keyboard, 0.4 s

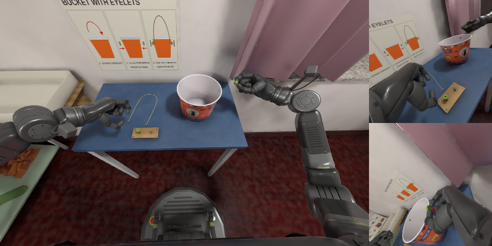R 191 325 386, -99 12 1, 2 8 100, 3, tips 17 34 106, 18 57 108, 6 45 63, -10 43 56, -22 42 51. L -215 395 274, 46 88 13, -38 32 -87, 15, tips 17 -26 106, 17 -68 108, 6 -43 74, -10 -40 67, -22 -39 60. Base. Head -2 47. Camera 490, 0 84 54, 100 0 0

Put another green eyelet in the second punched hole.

R> a16 f36 w5 k9 e5 j8 x3 L> d15 f32 s7 j16
